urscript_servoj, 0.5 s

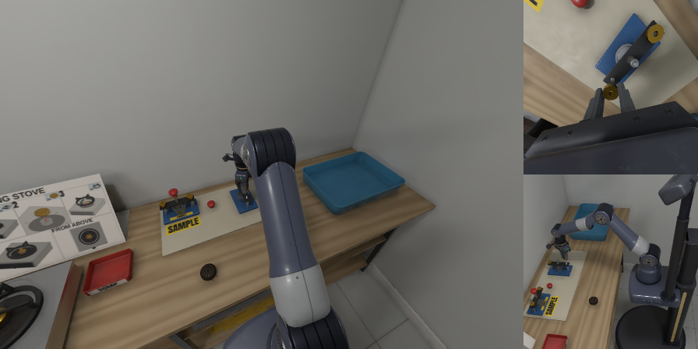R joints 6 52 61 0 68 -63, 623 -59 149, -1 0 -100, 84 -55 -1, 27. Torso joints 574. Base. Camera 20 120 759, 70 -30 -65, -39 -92 0
servoj([0.1054, 0.9010, 1.0593, 0.0020, 1.1876, -1.0992])
rq_move(193)
set_torso([0.574])
set_base([0.000, 0.000, 0.0000])

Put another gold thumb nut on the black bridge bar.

servoj([0.1107, 0.9023, 1.0637, -0.0093, 1.1780, -1.1188])
rq_move(216)
set_base([0.000, 0.000, 0.0002])
